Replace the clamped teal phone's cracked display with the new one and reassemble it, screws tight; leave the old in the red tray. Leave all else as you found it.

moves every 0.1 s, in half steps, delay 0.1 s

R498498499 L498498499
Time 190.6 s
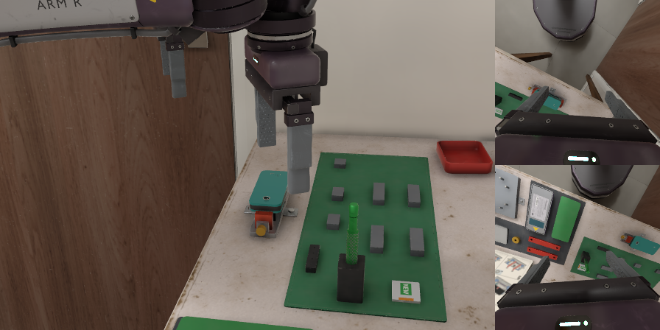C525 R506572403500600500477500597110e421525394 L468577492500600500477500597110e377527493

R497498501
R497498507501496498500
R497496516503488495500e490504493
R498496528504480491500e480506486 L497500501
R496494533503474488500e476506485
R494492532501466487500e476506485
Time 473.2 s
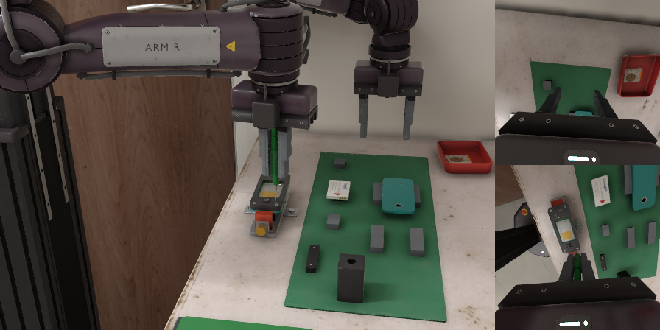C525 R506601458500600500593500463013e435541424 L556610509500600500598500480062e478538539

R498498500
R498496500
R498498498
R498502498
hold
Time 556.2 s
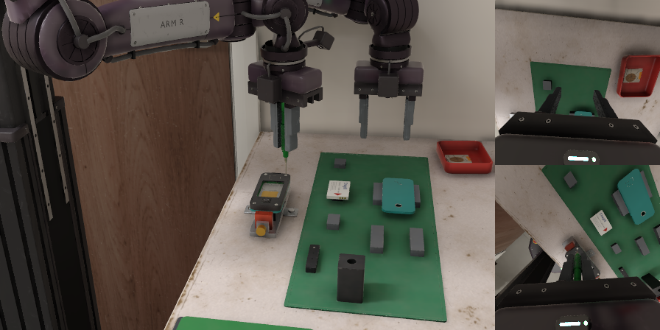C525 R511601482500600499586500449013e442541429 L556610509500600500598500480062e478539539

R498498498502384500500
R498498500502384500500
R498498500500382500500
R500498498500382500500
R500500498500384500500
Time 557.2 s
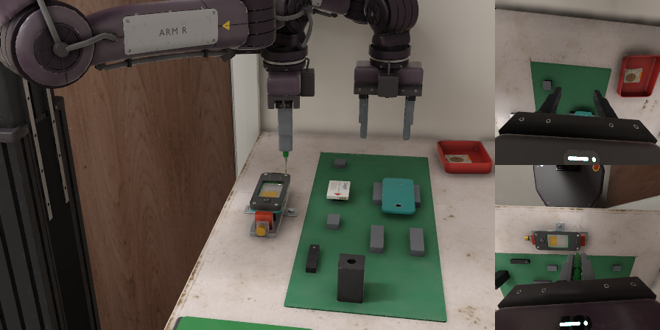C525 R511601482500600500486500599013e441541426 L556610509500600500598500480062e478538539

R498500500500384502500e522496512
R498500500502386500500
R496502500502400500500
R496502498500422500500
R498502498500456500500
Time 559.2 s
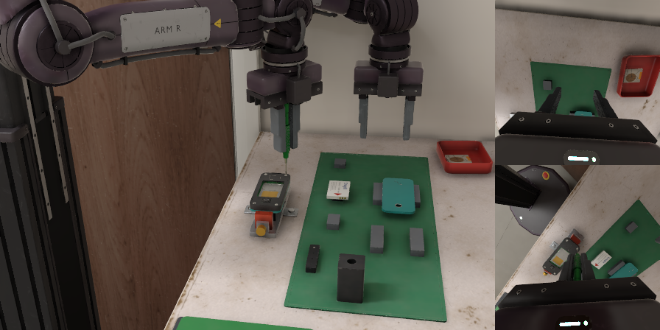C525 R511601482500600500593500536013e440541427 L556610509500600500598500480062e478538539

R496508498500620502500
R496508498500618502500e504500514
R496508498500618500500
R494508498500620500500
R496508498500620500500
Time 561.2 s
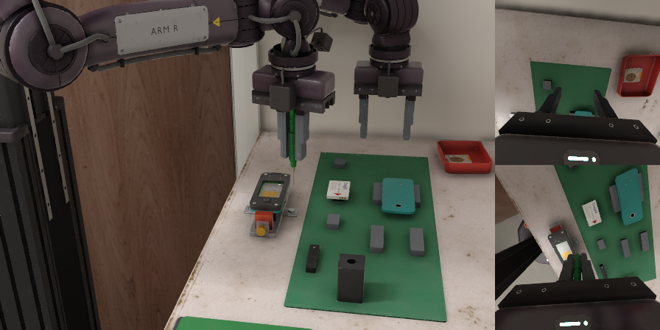C525 R514599464500600500596501471013e436541422 L556610509500600500598500480062e478538539

R514498418500392498500
R514500422500394500500
R512500428500394500500
R510504438500392500500
R508510450500392500500
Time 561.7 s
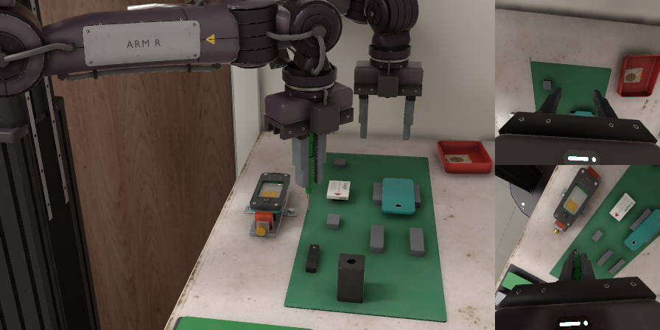C525 R518599444500600500574500567013e430541421 L556610509500600500598500480062e478538539

R502522472498392500500
R500532488500392500500
R500532496500392500500
R498526502500396500500e524500486
R498518500500412500500e524500484
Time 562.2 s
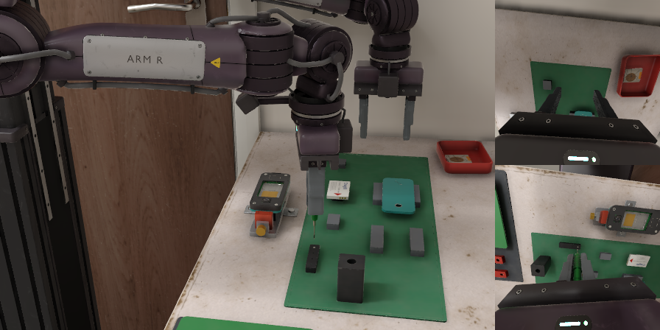C525 R518607440500600499482501598013e432541419 L556610509500600500598500480062e478538539

R498512500502432500500e520500490
R498508500502462500500
R498504500
hold
R498500500500500500500
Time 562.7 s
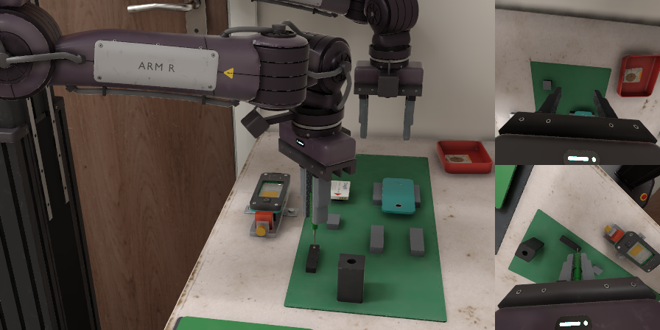C525 R518609440500600500451500587013e435541418 L556610509500600500598500480062e478538539

hold
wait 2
R498496500
R498492500
R498488500
R498486500
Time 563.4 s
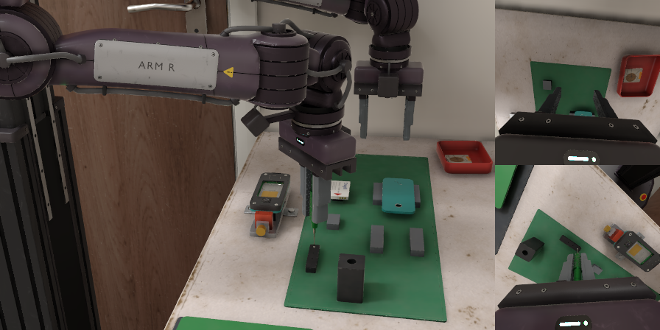C525 R518608440499600500451500587013e435541418 L556610509500600500598500480062e478538539

R498488500
R498490500500494500500
R498486500500472498500
R498480500500446498500
R496474500500418500500
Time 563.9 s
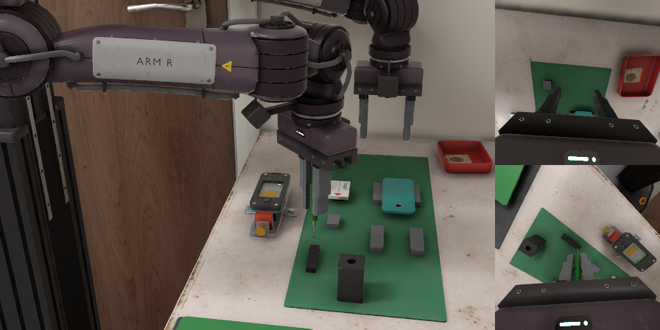C525 R518605440500600500439500579013e434541420 L556610509500600500598500480062e478538539

R492468506500400500500
R480474518500394500500
R466486530500392500500
R460494536498392500500e486500512
R458498536500392500500e476500502
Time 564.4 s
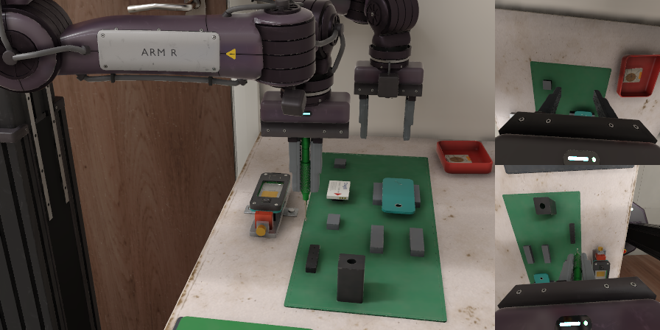C525 R513599445500600500400500494013e434541426 L556610509500600500598500480062e478539539

R460500532500392500500e478498498
R464500530500392500500e482498494
R468500528500392500500e484498496
R470500526500392500500e488498496
R474498524500392500500e490500496
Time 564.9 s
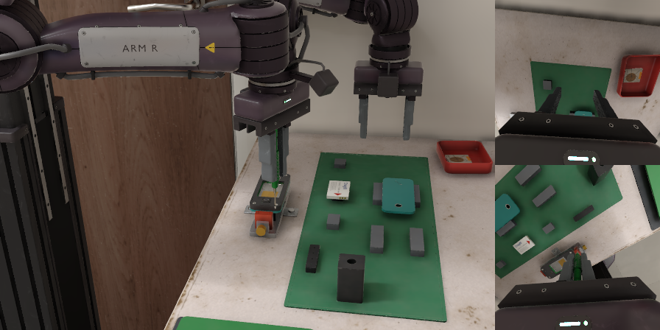C525 R504599454500600500454500411013e428541424 L556610509500600500598500480062e478538539

R476498520500392500500e490498496
R480500516502392500500e494500496
R484500514502390500500e496500496
R486502510500390500500e500500496
R490502508500394500500e506502498
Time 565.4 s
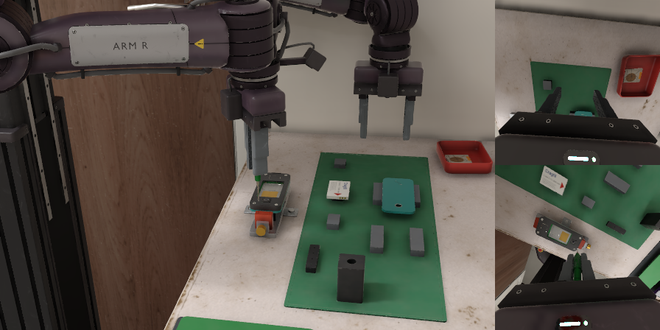C525 R499599459500600500553500415013e426541423 L556610509500600500598500480062e478538539

R494502504500410500500e508502500
R496504502500432500500
R498504498500462500500
R498502498
R498502500500498500500
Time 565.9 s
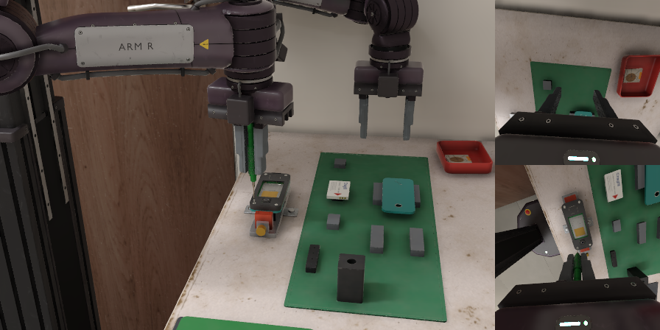C525 R498600459500600500593500463013e428541422 L556610509500600500598500480062e478538539

hold
hold
hold
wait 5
R498502498
hold
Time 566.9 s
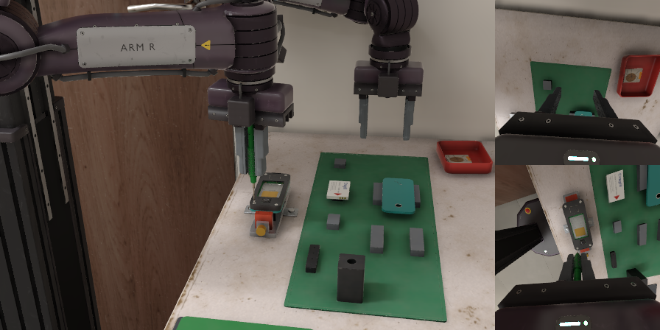C525 R498601459500600500593500463013e429541421 L556610509500600500598500480062e478538539

hold
hold
R498500500
hold
R498500500
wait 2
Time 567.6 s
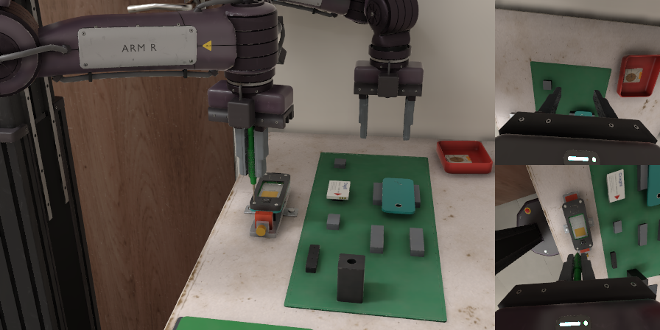C525 R498601460500600500593500463013e429541421 L556610509500600500598500480062e478538539

hold
R498500498500508500500
R498500498500550500500
R496502500500594500500
R496502500500614498500
R496502498500618498500
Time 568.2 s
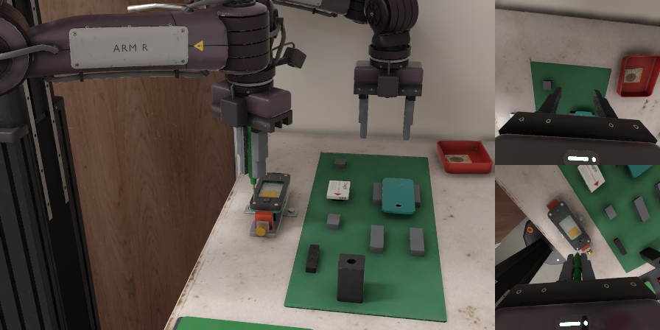C525 R498601460500600500556500417013e426541418 L556610509500600500598500480062e478538539

R496504498500618500500
R496504498500618500500
R496504498500618500500
R498504498500618500500
R498504498500618502500
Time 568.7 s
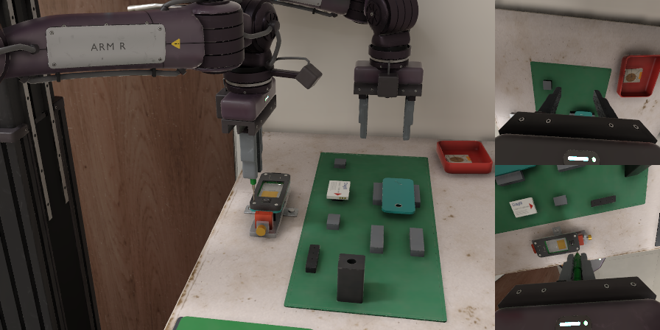C525 R498601460500600500450500414013e421540415 L556610509500600500598500480062e478538539

R498504498500618500500
R496504498498618500500
R498504498498618500500
R498504498500618502500
R498504498500618500500
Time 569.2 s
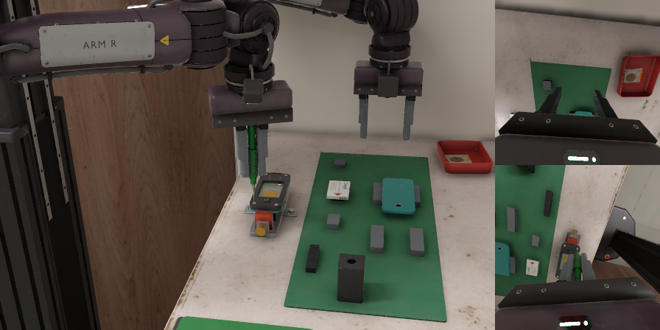C525 R498601460500600501400500508013e420539414 L556610509500600500598500480062e478538539

R496504498498618500500
R496504498500618500500
R498504498500618500500
R498504498500618502500
R498504498500618502500e522506512
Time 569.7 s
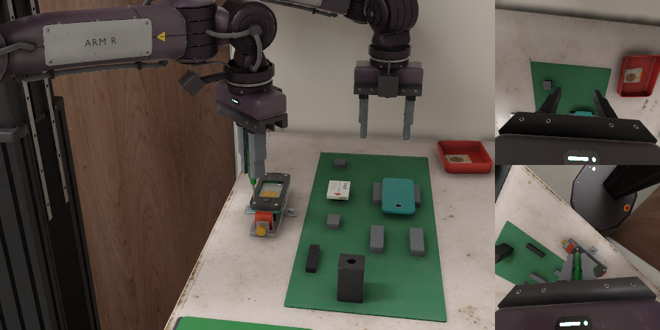C525 R498601460500600501465499594013e422540414 L556610509500600500598500480062e478538539

R496504498498618500500
R496504498498618500500
R496504498500616500500
R496504498500616500500
R498504498500618502500
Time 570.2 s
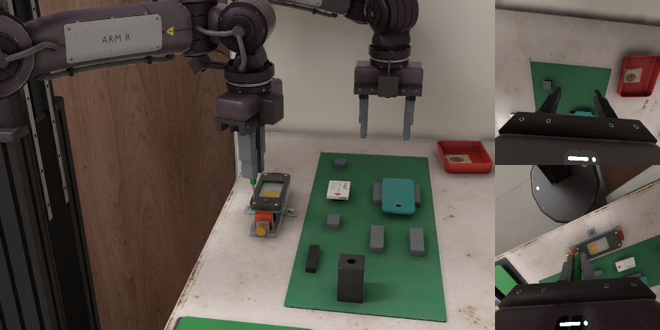C525 R498601459501600500569499573013e427541416 L556610509500600500598500480062e478539539

R498504498500618502500e512500516
R496504498500618500500e500500508
R496504498498618500500e494500506
R496504498498618500500e500500504
R496504498500618500500e498500504
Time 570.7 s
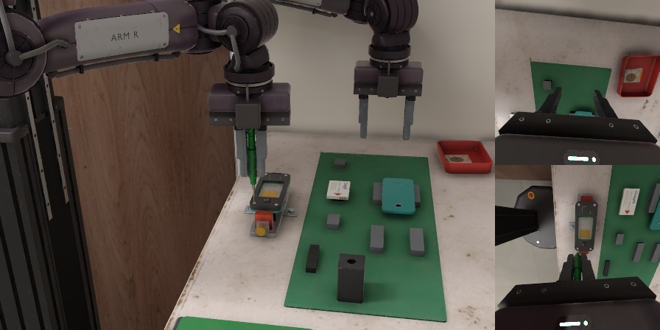C525 R498601459500600500595500469013e429541418 L556610509500600500598500480062e478538539

R496504500500618500500e500502502
R496504498500618500500e498500502
R498504498500606502500e498500504
R498500500500550502500
R498496500498484500500
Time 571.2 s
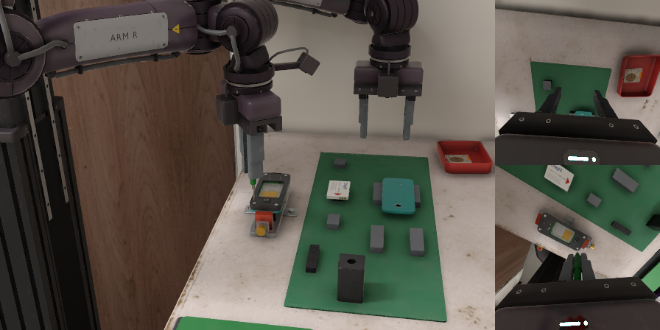C525 R498601460500600500534500406013e429541417 L556610509500600500598500480062e478539539

R498496500500430500500
R500496498500398500500
R498496498500384498500
R498498500502382498500
R498498500502384500500
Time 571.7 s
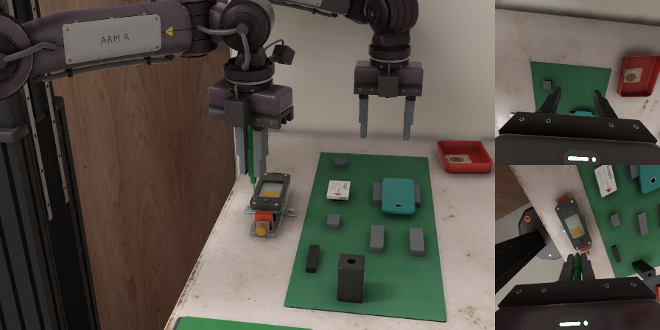C525 R498601459500600500595500469013e425540413 L556610509500600500598500480062e478539539

R498498500500384500500
R498500500500382500500
R500500500500382500500
R498498500500384500500
R498498500500384500500
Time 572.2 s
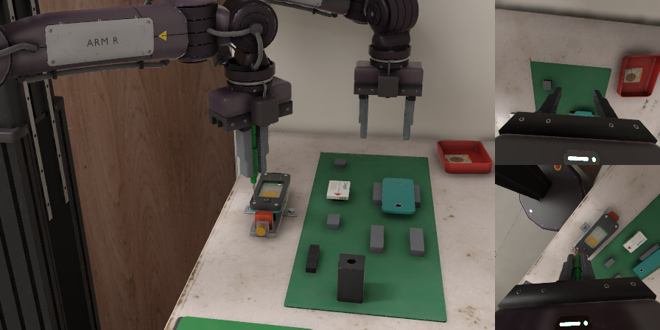C525 R498601460500600500569500572013e421539412 L556610509500600500598500480062e478539539

R498500500500382500500
R498500500502382500500
R498498500502382500500
R498498500500382500500
R498498500500382500500
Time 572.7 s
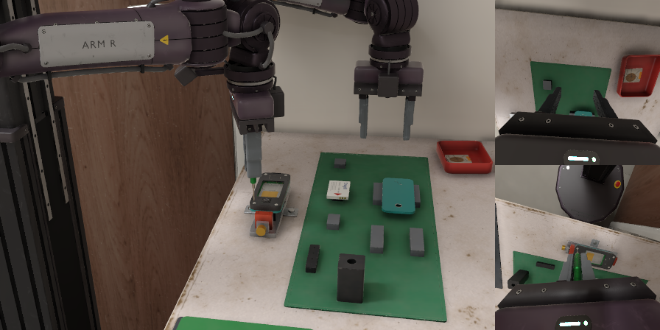C525 R498601460500600500464500593013e420539414 L556610509500600500598500480062e478539539

R498498500500384500500
R498500500500384500500
R498500500500382500500
R498500500500382500500
R498498500500382500500
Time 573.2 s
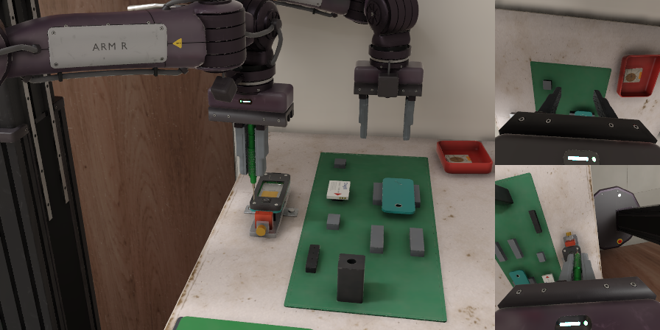C525 R498601460500600500400500508013e422540417 L556610509500600500598500480062e478539539

R498498500500382500500
R498498500500384500500e528504518
R496500498500384500500
R498500498502382500500e512502508
R498500500500382500500e500502502
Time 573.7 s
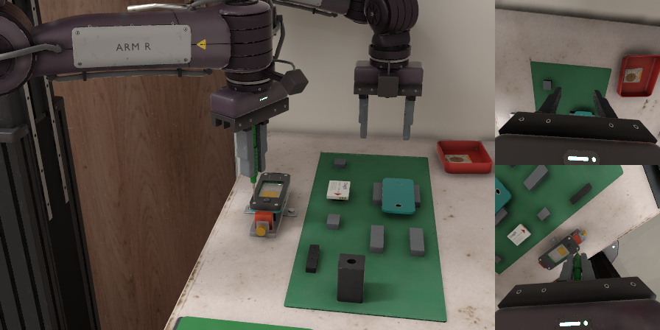C525 R498601459500600500449500414013e428541421 L556610509500600500598500480062e478538539

R496498500500382500500e500500500
R496498498500382500500e502500500
R498500498502382500500e502500500
R498500498500382500500e502502500
R498500500500386500500e506502502
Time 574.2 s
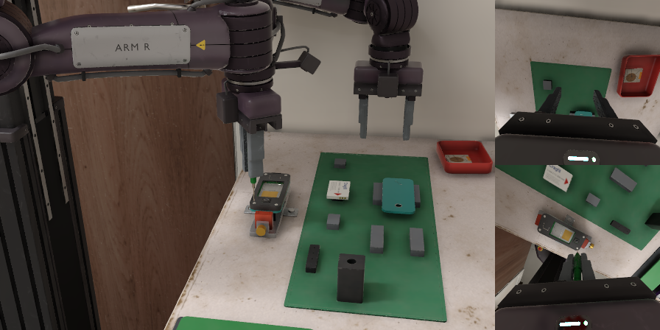C525 R498601459500600500556500417013e427541420 L556610509500600500598500480062e478538539

R498502500500400500500
R498504500502420500500e512502498
R500502498502454500500
R498500498500486500500
hold
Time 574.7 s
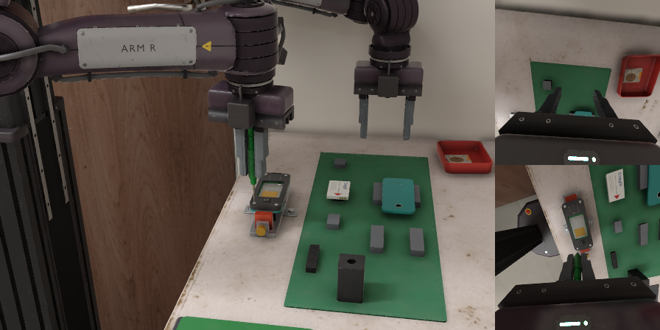C525 R498601459500600500593500463013e429541420 L556610509500600500598500480062e478538539

hold
R498502498500550500500
R496502498500600500500
R496502498500618500500
R496502500500620500500
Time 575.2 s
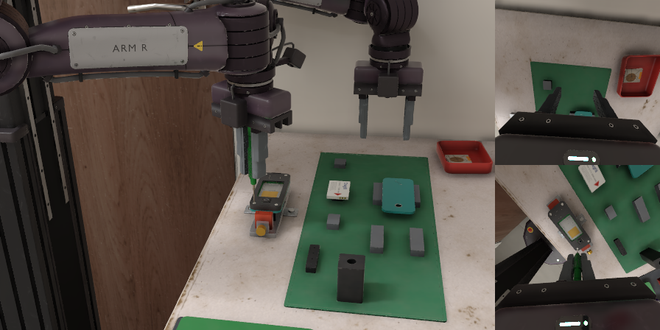C525 R498601459500600500557501418013e425541419 L556610509500600500598500480062e478538539

R496504500498620500500
R496504498498618500500
R496504498500620500500
R498504498500620500500
R498504498500620500500
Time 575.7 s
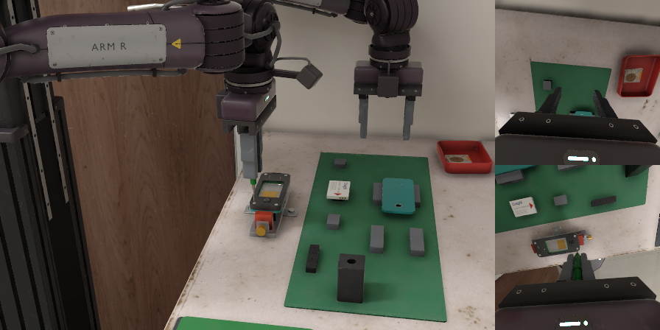C525 R498601460500600500451500413013e421540415 L556610509500600500598500480062e478538539

R498504498500620500500
R498504498500620500500
R498504498498620500500
R498504498498620500500
R498504498500620500500
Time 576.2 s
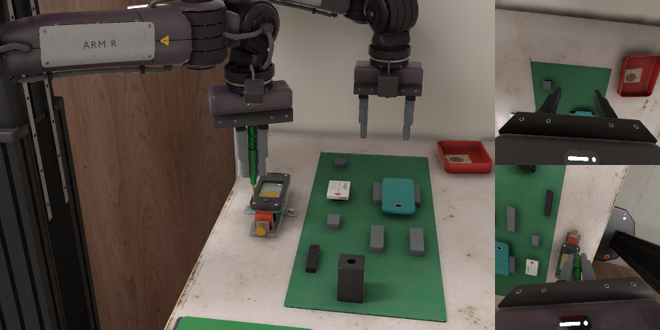C525 R498601460500600500400500507013e420539413 L556610509500600500598500480062e478538539

R496504498500620500500
R496504498500620500500
R498504498500620500500
R498504498500622502500
R498504498500620502500e522506512
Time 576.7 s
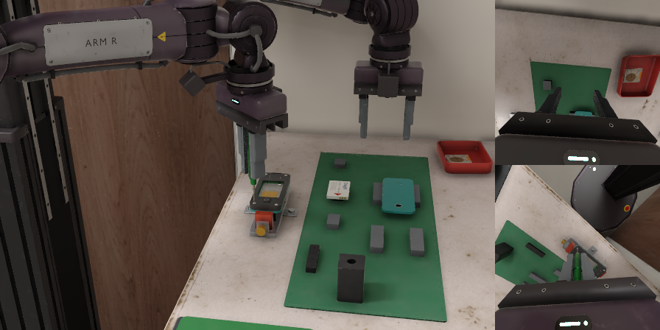C525 R498601460500600500464500593013e422540414 L556610509500600500598500480062e478538539

R496504498500620500500
R496504498500620500500
R496504498500620500500
R496504498498620500500
R496504498500620502500
